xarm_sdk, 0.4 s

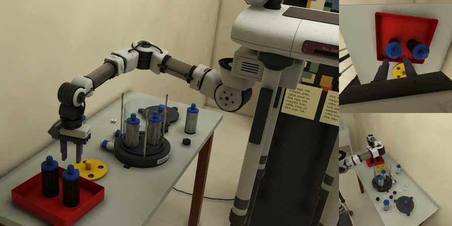R 654 350 176, 1 1 -100, 98 22 2, 38. Base. Camera -6 1224 880, 32 -84 -43, -91 -40 9
arm.set_servo_cartesian([653.8, 349.8, 176.1, 179.1, -0.4, 102.8])
arm.set_gripper_position(292)
base.move(0.0, 0.0, 0.0)

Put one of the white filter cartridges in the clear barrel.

arm.set_servo_cartesian([700.9, 272.9, 190.4, 179.1, -0.4, 76.6])
